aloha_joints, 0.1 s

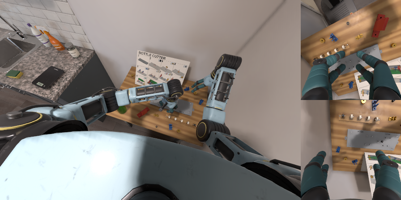R joints 28 -6 6 87 -9 -115 -96, 514 -242 267, 0 0 -100, 0 100 0, 112, tips 19 -66 131, 19 66 131, -19 66 131, -19 -66 131. L joints 41 7 -71 88 -140 96 130, 383 -41 199, 1 1 -100, 51 86 1, 26, tips 18 21 131, 19 -21 131, -19 -21 131, -19 20 131. Torso joints 944. Base. Camera 117 10 804, 43 10 -90, 22 -98 0
[0.715, 0.115, -1.243, 1.535, -2.443, 1.674, 2.265, 0.23, 0.018, 0.021, 0.131, 0.019, -0.021, 0.131, -0.019, -0.021, 0.131, -0.019, 0.020, 0.131, 0.496, -0.099, 0.105, 1.526, -0.151, -2.008, -1.681, 1.00, 0.019, -0.066, 0.131, 0.019, 0.066, 0.131, -0.019, 0.066, 0.131, -0.019, -0.066, 0.131, 0.944, 0.000, 0.000, 0.000]

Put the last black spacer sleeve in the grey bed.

[0.714, 0.116, -1.243, 1.537, -2.443, 1.674, 2.265, 0.23, 0.018, 0.021, 0.132, 0.019, -0.021, 0.131, -0.019, -0.022, 0.131, -0.019, 0.021, 0.131, 0.495, -0.099, 0.104, 1.527, -0.152, -2.008, -1.680, 1.00, 0.019, -0.066, 0.131, 0.019, 0.066, 0.131, -0.019, 0.066, 0.131, -0.019, -0.066, 0.131, 0.944, -0.001, 0.008, 0.094]
